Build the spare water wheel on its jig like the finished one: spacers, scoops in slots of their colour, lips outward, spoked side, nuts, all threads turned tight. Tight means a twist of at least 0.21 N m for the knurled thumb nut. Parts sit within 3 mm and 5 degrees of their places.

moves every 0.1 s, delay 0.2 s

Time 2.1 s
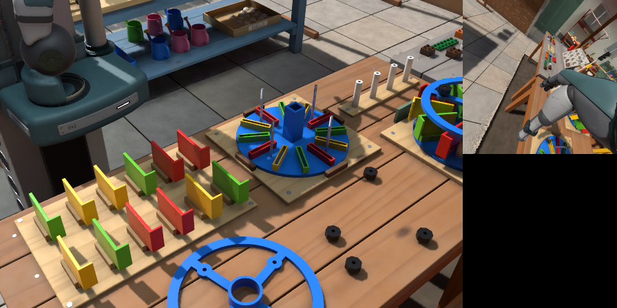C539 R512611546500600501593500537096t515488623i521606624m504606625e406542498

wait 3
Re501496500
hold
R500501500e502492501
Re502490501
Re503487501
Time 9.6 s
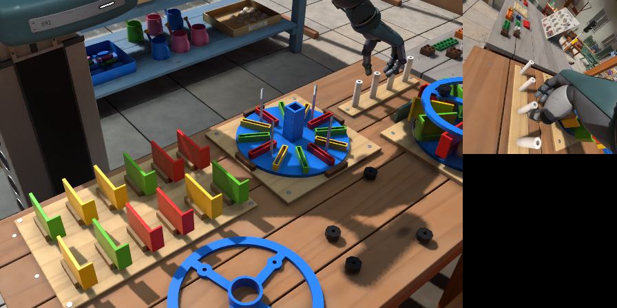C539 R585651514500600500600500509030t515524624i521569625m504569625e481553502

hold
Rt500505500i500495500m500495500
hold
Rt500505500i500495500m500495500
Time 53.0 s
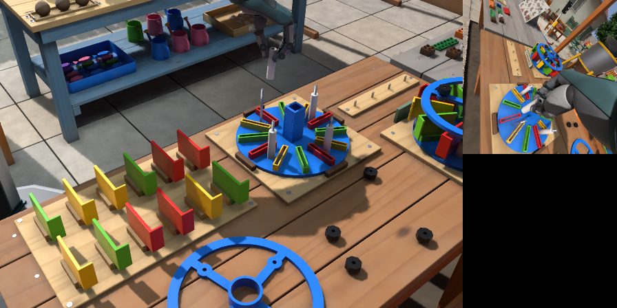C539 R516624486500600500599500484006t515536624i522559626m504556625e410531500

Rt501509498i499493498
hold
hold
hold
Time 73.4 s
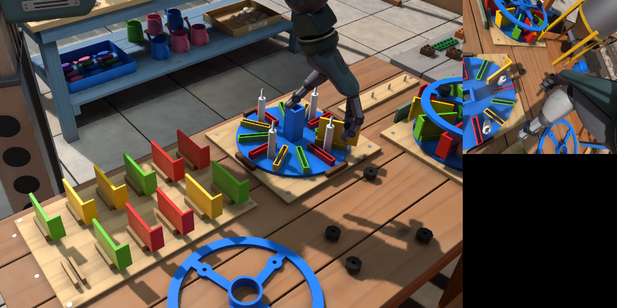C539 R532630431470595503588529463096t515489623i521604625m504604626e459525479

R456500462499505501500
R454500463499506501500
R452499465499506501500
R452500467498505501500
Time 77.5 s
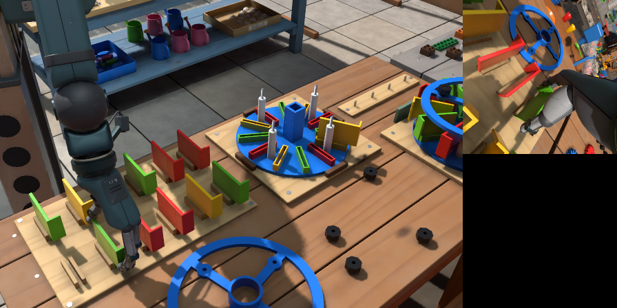C539 R446656386465594506568530433086t515498625i521600626m504598625e423528450

R500483500
R501466500
R502452501
R504447502501499500500
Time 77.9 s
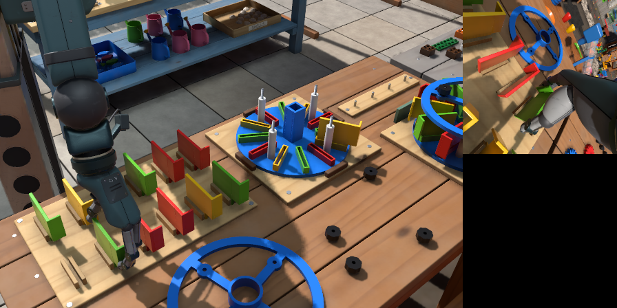C539 R447651386465594506568530433086t515498625i521600625m504598625e423523452

R514448503501497501500
R525454506501494501500
R538467510500491501500
R547480514500489501500
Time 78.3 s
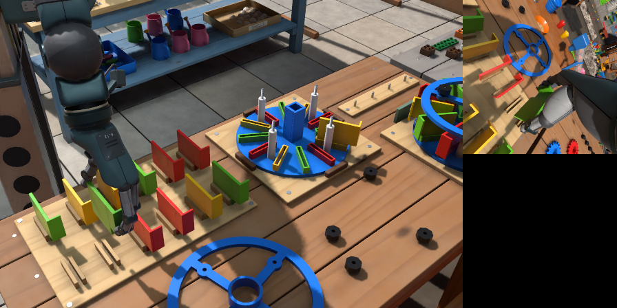C539 R449632387465594506570530435086t515498625i521600625m504598625e422513459

R552491517501488501500
R554497520501488501500
R554499523501488501500
R553500526501488501500
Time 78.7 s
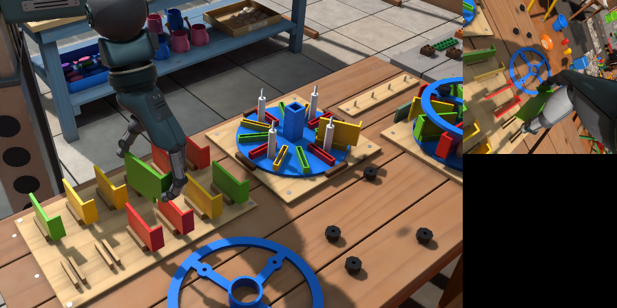C539 R467622392463593501578531447086t515498625i521600625m504598625e428509465

R551500529500488501500
R550500530500488500500
R549500532500488500500
R548500533500488501500
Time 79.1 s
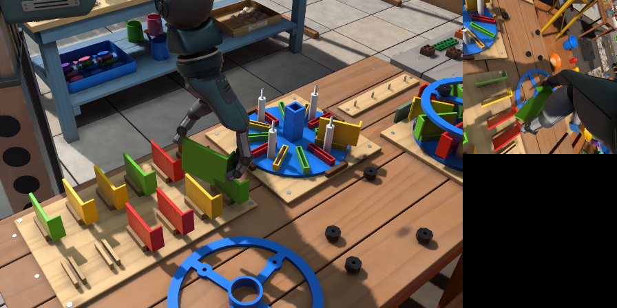C539 R492622404462592494587533464086t515498625i521600625m504598625e440513471

R546500535500488501500
R544500537500489501500
R543500540500489501500
R542499541500489501500
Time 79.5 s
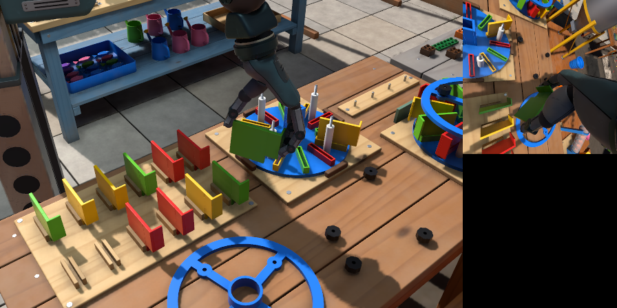C539 R512622418462592487592535480086t515498625i521600625m504598625e449516477

R540499543500489501500
R539500544500488501500
R537500545500488501500
R535500546500489500500
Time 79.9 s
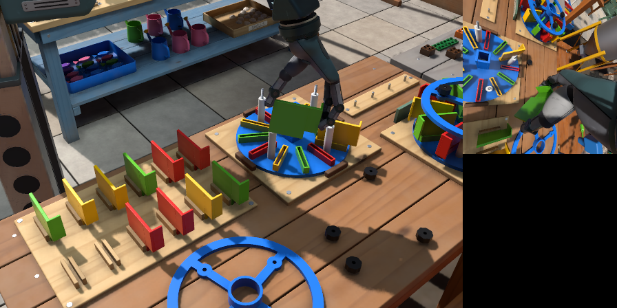C539 R527622433464591482593536494086t515498625i521600625m504598625e456518482

R533500548500489500500
R531499549500489501500
R529501550500489501500
R526506549500489501500
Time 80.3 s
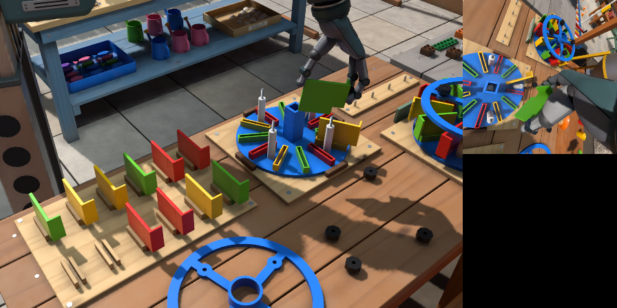C539 R542622452466591476592537510086t515498625i521600625m504598625e463521491

R520518539500492500500
R513531527500495500500
R507540515500497500500
R503542505
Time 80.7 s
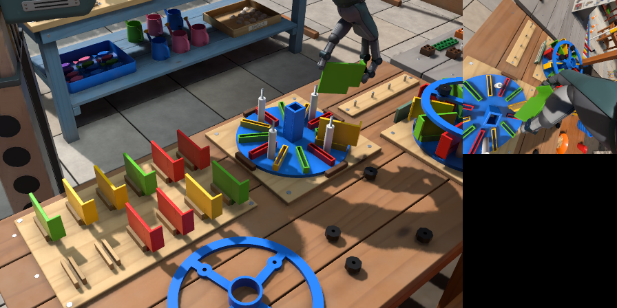C539 R553625471469590471589538524086t515498625i521600625m504598625e469526499

R500537501
R500528500
R500515501
hold
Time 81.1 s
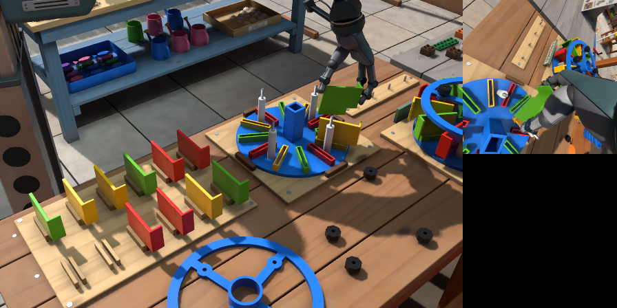C539 R554642475469590470588539526086t515498625i521600625m504598625e474536500

hold
hold
hold
R500500500
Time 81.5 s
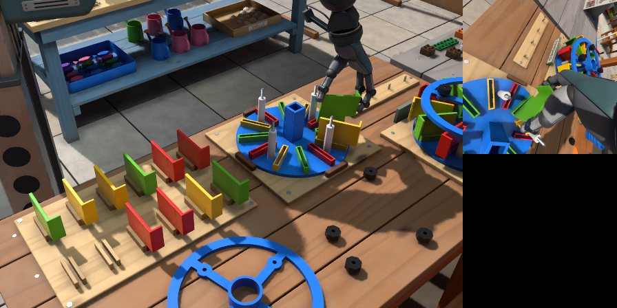C539 R554646475470590470589538526086t515498625i521600625m504598625e474539500

R500502499
R500505499500501499500
R500506499
R500505499500501499500
R500504499
R500504500500501500500
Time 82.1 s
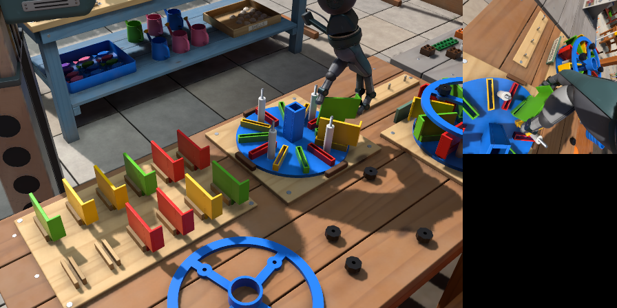C539 R554647474470591470589538525086t515498625i521600625m504598625e475539499

R500502499
R500502498
R500502497
R500502496
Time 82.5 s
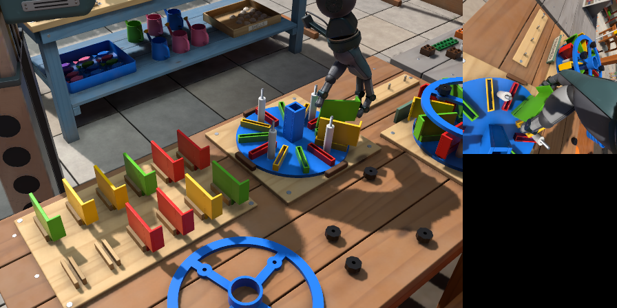C539 R555649474470591471590537524086t515498625i521600625m504598625e475541499

R501503498
R501503500
R502501501
R502500501
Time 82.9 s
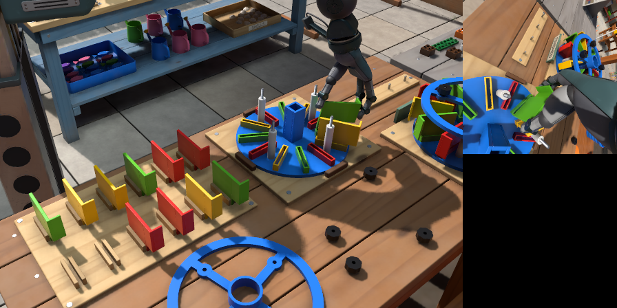C539 R555649473470591471590537524086t515498625i522600625m504598625e475541499

R502501501
hold
R501501501
hold
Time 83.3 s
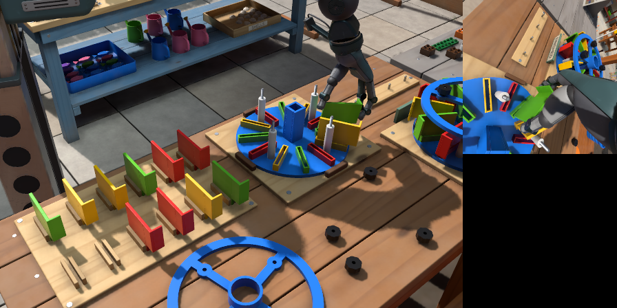C539 R556650474470591471590537524086t515498625i521600625m504598625e475542499

R500502500
R500504500
R499505501499500497500
R497504502498500494500
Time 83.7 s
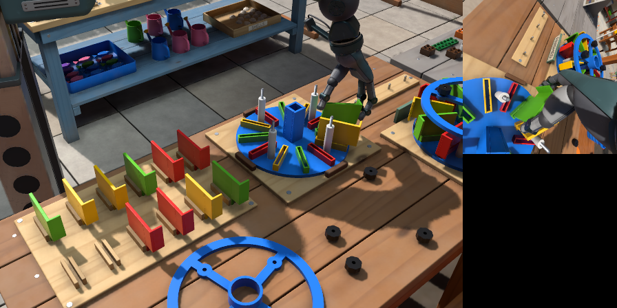C539 R556650474470591471590537524085t515498625i521600625m504598625e476543499

R496504502498500493500
R496505502498500493500
R497504501498500495500
hold
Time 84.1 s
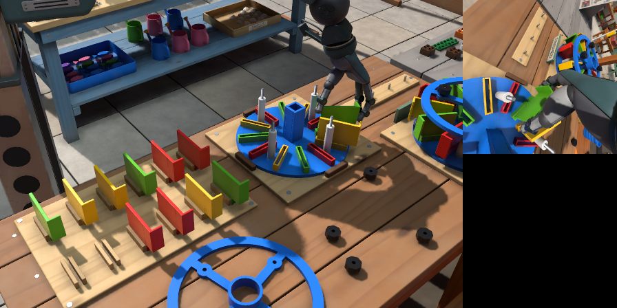C539 R555652474476592469592532524085t515498625i521599626m504597625e475540499

hold
Rt502515502i499486502
Rt501507501i500494501m500498500
Rt500499500i500501500m500501500
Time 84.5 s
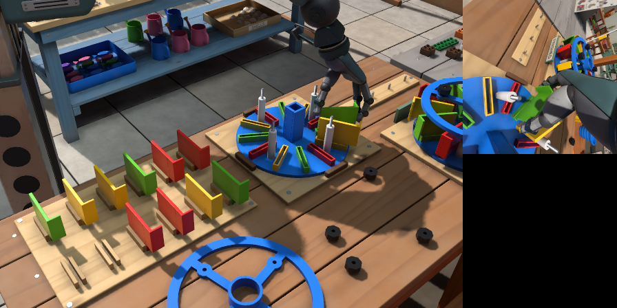C539 R554653474481593468593527523085t515498625i521599626m504597625e474538499

Rt500498500i500503500m500503500
Rt500497500i500504500m500505500
Rt500494499i500505499m500506500
Rt501494499i500504499
hold
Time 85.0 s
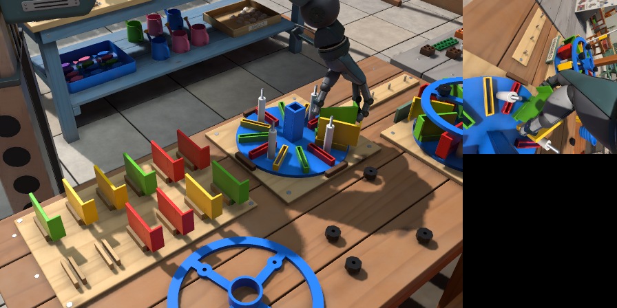C539 R554653474481593468593528523093t515494624i521603625m503600625e474538499

Rt500499500i500499500m501501500
R500498500500500500500
R500495500
R500484500
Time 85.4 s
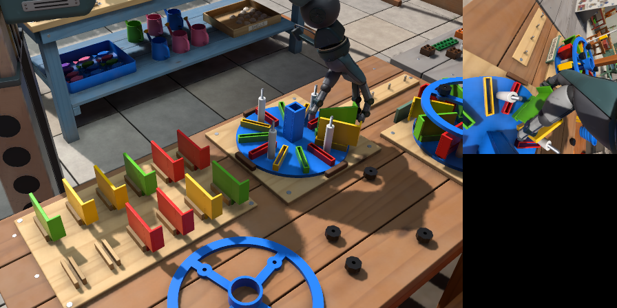C539 R554653474480593468593528523096t516488623i521605625m504604625e474538499

R500470500
R497458495500501500500
R493452488500502500500
R485461475500504501500
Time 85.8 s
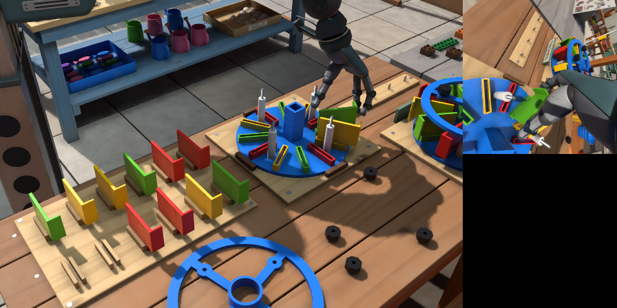C539 R554647474481593468593528523096t515489623i521600626m504604625e473534500

R476476462500506501500
R470489455500508501500
R467496454500509500500
R465500456500509500500
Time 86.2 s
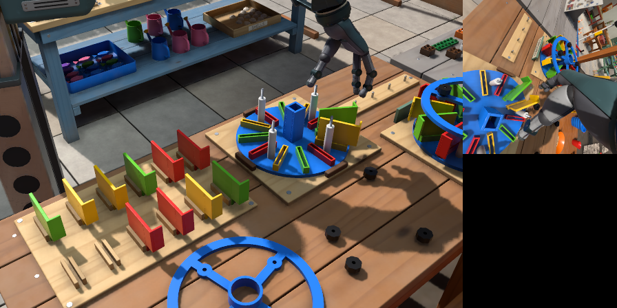C539 R548631465478592469594528518096t515489623i521600626m504604625e466522497

R463500456499508500500
R460500457499508501500
R459500459500509501500
R458500461500509501500
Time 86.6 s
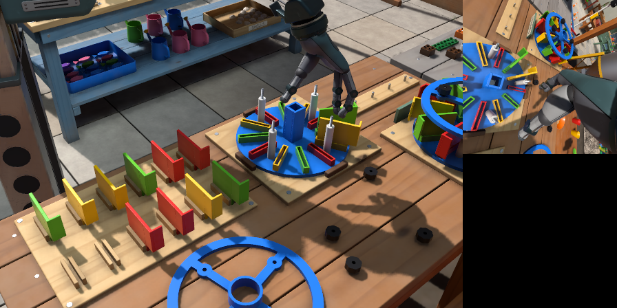C539 R534630446475592471596528505096t515489623i521600626m504604625e459517488

R457499462499509500500
R455500464499509500500
R453500466500509501500
R452500468500509501500
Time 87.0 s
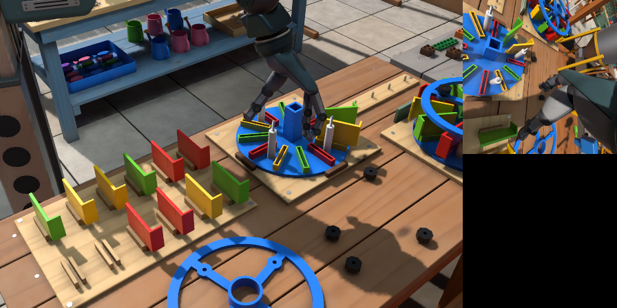C539 R514630428470592475595529491096t515489623i521600626m504604625e449513479

R451500470500509500500
R449499471499510500500
R448500474500510501500
R447500476500509501500
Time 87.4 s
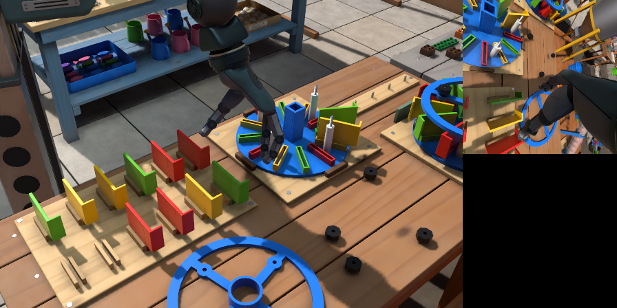C539 R496630416467592478593529479096t515489623i521600626m504604625e442510475

R446500479499509501500
R445499481499510501500
R444499483500510501500
R443500486500510501500
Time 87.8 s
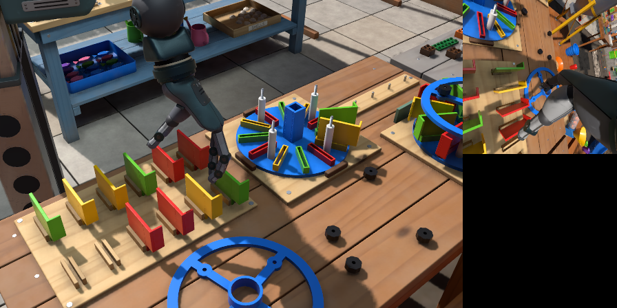C539 R474630407463591483589530466096t515489623i521600626m504604625e433507471

R443500488499510501500
R443499491499510501500
R442499494500510501500
R442501497500511501500
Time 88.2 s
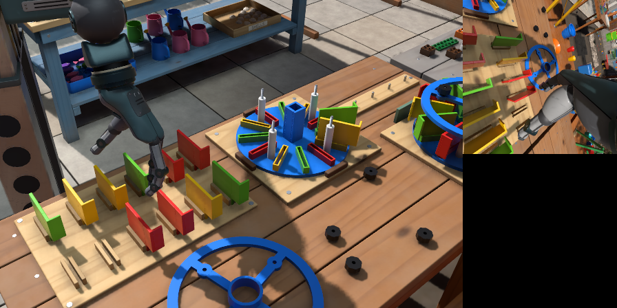C539 R451630401460591488583530453096t515489623i521600626m504604625e422504468

R442503500500511501500
R449512501500509501500
R460525502500507501500
R474531502500505501500
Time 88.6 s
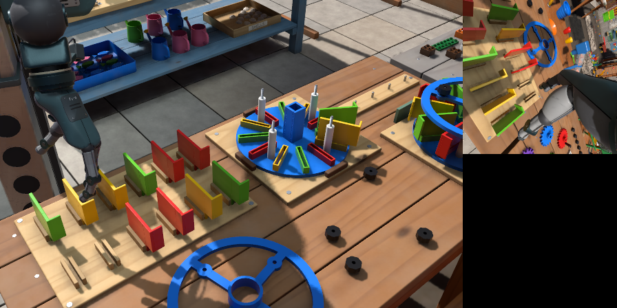C539 R425631400458591495573530439096t515489623i521600626m504604625e410502466

R487528501
R495518501
hold
hold
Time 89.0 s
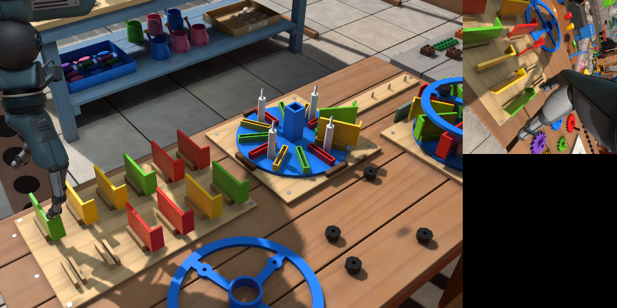C539 R415642401457590497569531435096t515489623i521600626m504604625e408508459

hold
hold
R500509500
R500518500499501500500
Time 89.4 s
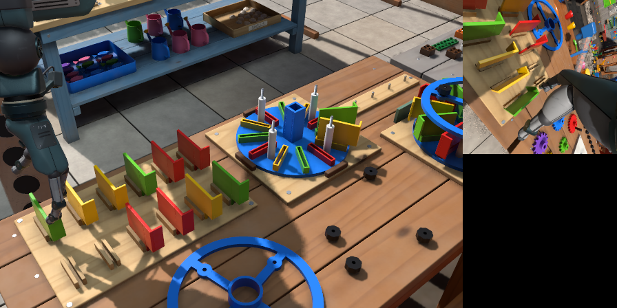C539 R415643401457590497569531435096t515489623i521600626m504604625e408508459

R500523501
R500522501
R500520501500500500500
R500516500
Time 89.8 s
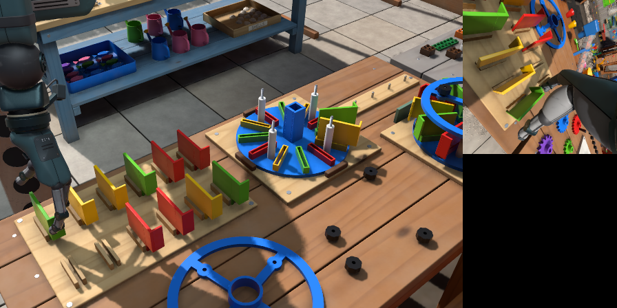C539 R415652401458591497569530434096t515489623i521600626m504604625e409514454

R500509501
R500503501
Rt501502501
Rt501501500m500494500
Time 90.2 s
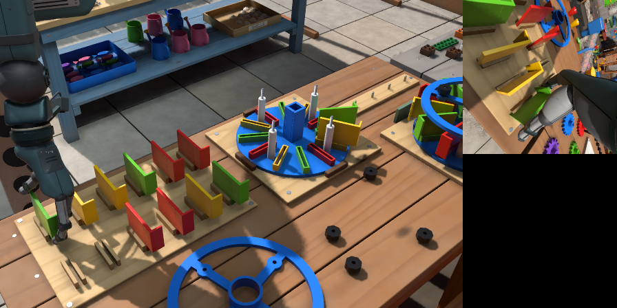C539 R415656401458590497569530434096t514488623i521600626m504604625e409517452

Rm500488500
Rt501500500
Rt500509503i500501500m500502500
R500500500t500517504i500496501m500504500
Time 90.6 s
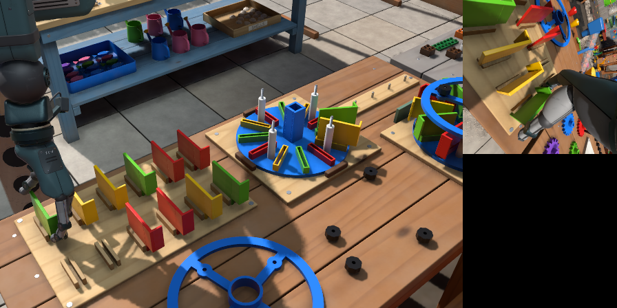C539 R415656401458590497569530434095t515488623i521600626m504596625e409517452

Rt501525504i500491502m500501500
Rt502523503i500489502
Rt502521502i500487502m500496500
Rt503520502i500486503m500496501
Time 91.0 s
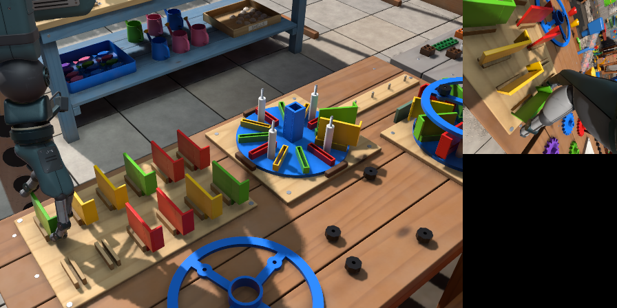C539 R415656401457590497569530434089t513495625i521600626m504597625e409517452

hold
Rt505516500i499488501m500497500
R500500501500500500500t506513500 B500500500
hold
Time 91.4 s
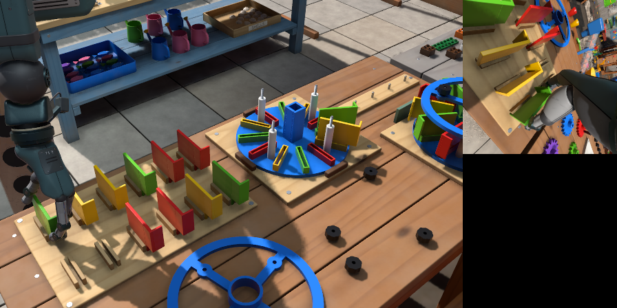C539 R415656401457590497569530435073t509507626i521596627m504593626e409517452

R499500501t507511499i500488500m500497499
Rt506511499m500496499
Rt506511499i500488500
Rt506504501i500492501m500500501
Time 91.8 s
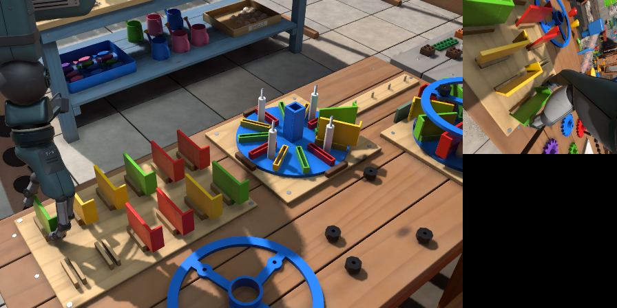C539 R415656400457590497570530435066t509512625i521594626m504591625e409517452

Rt506490502i500502501m500507501
Rt506478499i500508499m500513500
Rt507477498i500508499m500512499
Rt508480496i500509498
Rt508486497i500504499m500503500
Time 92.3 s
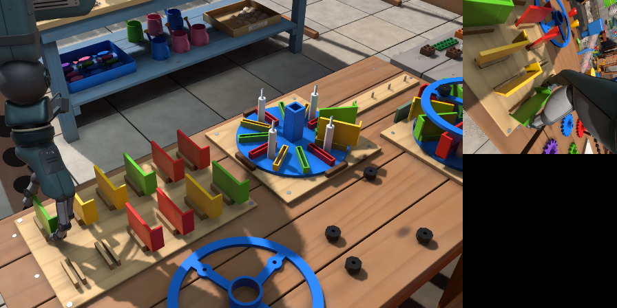C539 R415656400457590497570530435083t510501625i521598626m504599626e409517452

hold
Rt501500500
Rt498504502
R500499500t497506502
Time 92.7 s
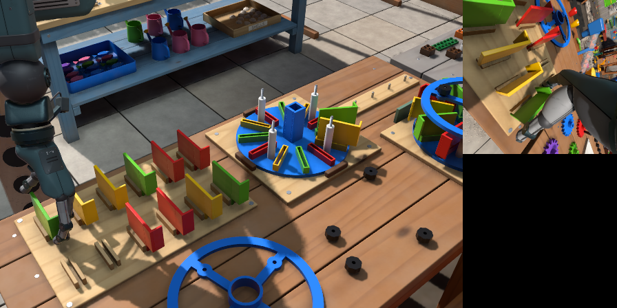C539 R415656401457590497569530435096t518484622i521603625m504604625e409517452

R500493501500501500500
R499486501
R499480501
R499477501
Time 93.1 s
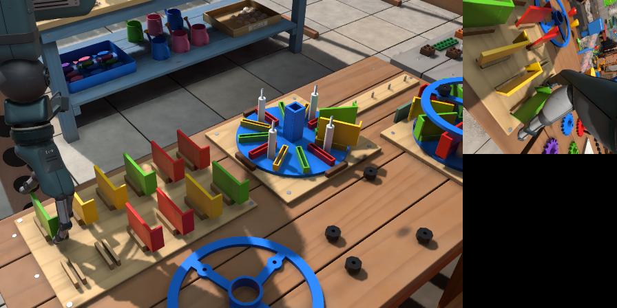C539 R415654401458591497569530434096t515489623i521603625m504604625e409515454

R500479500
R500483500500500500500
R500490500
hold
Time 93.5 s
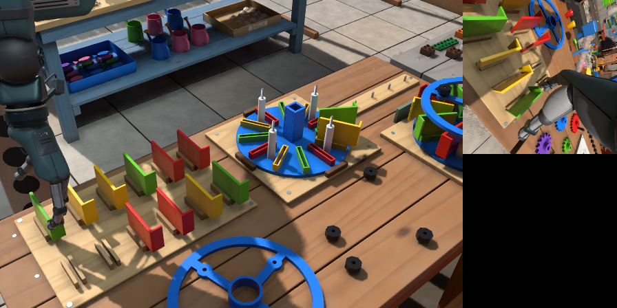C539 R415646401458591497569530434096t515489624i521603625m504604625e408510458

hold
R500509500
R500517500
R500522500
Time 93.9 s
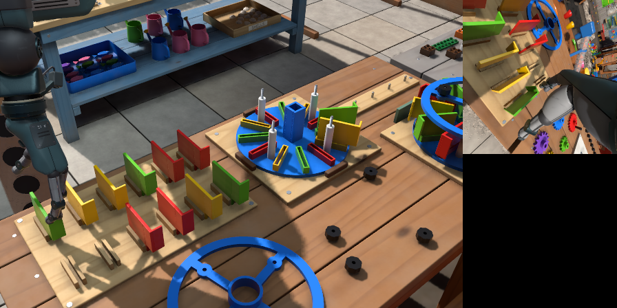C539 R415644401458591497569530434096t515489624i521603625m504604625e408509458

R499522500
R499520501
R500515501
R501509500
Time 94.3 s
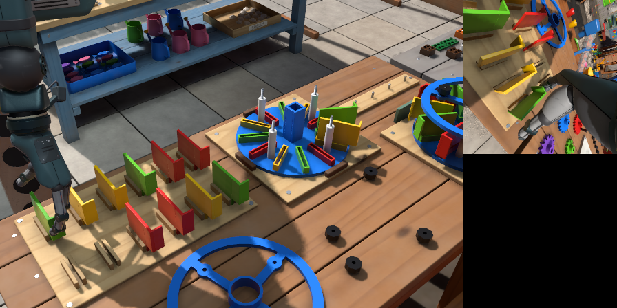C539 R415652401458591497569530434096t515489624i521603625m504604625e408514454

hold
hold
Ri500496500m500494500
Ri500489500m500488500
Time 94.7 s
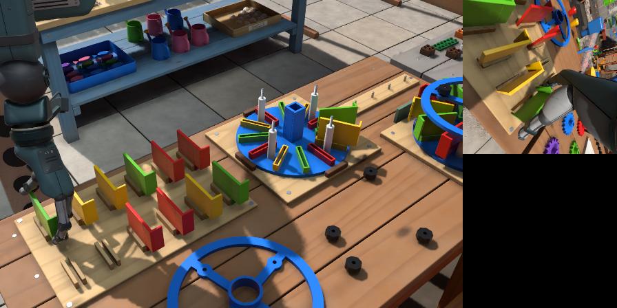C539 R415656401458591497569530434096t515489624i521603625m504604625e409517452

Ri500494500m500488500
Rt500506502i500503499m500502500
Rt500516504i500502501m500504501
Rt501523504i500494502m500502500
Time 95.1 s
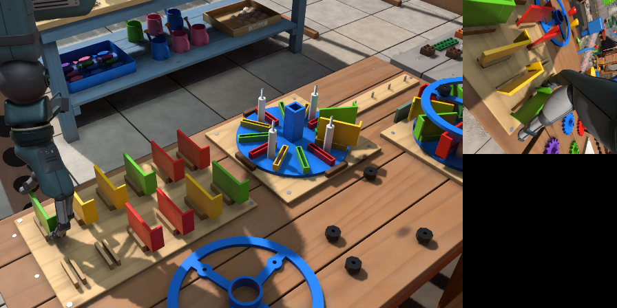C539 R415656401458591497569530434092t515488623i521597626m504593625e409517452

Ri500488503m500497500
Rt501519503i500484503m500494500
hold
hold
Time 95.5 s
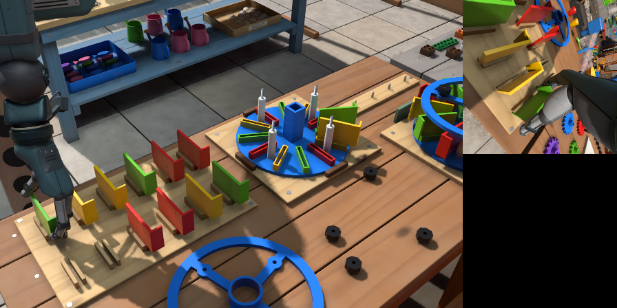C539 R415656401458591497569530434089t515495625i521601626m504597626e409517452

hold
R500487501i500487502m500497500
R500472501
R500459500500500500500
R501453500
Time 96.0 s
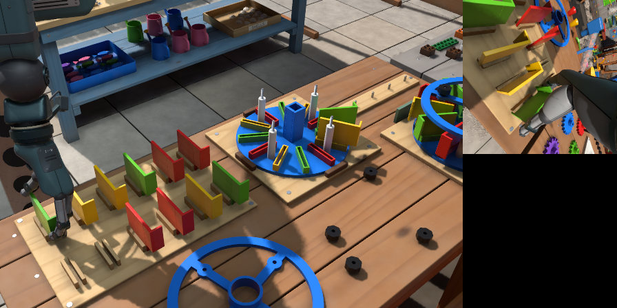C539 R415652401458591497569530434089t515494625i521600626m504597626e408513455

R505451497501499500500
R511454495501498500500
R520461492500496500500
R528471491500494500500
